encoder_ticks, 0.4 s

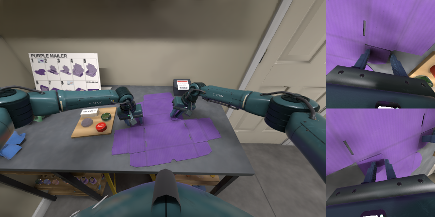R joints 78 20 -98 60 -76 54 -156, 589 -54 27, 10 43 -90, -18 89 41, 24. L joints 82 32 -105 83 -103 63 -113, 541 162 16, 18 -2 -98, -19 98 -6, 58. Torso joints 407. Base. Head 1 43. Camera 108 1 520, 73 1 -68, 2 -100 0
2932,2279,938,2732,1188,2659,272,24,2984,2416,856,2994,881,2770,760,58,407,0,0,2048,2059,2537

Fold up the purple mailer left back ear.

2915,2269,938,2712,1191,2652,256,26,2982,2400,861,2980,888,2770,759,58,406,0,0,2048,2058,2535
